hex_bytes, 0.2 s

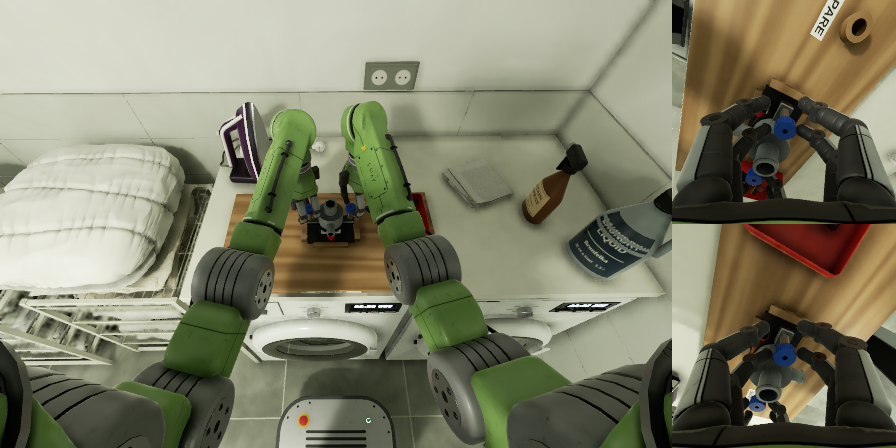R 57 613 502, 0 100 -1, 46 -1 -89, 30, tips 18 -23 146, 18 23 146, -18 23 147, -18 -23 147. L -86 612 480, 0 100 0, -45 0 89, 30, tips 18 23 147, 18 -23 146, -18 -23 147, -18 23 147. Base. Head 0 54. Camera 741, 0 82 58, 100 0 0

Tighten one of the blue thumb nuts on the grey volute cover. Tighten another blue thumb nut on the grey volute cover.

7FA7BD8047FB8013FDC3B8008008008008008008008008008008008007FB7BA8038047F33F6C2F800800800800800800800800800800800800800800800800800
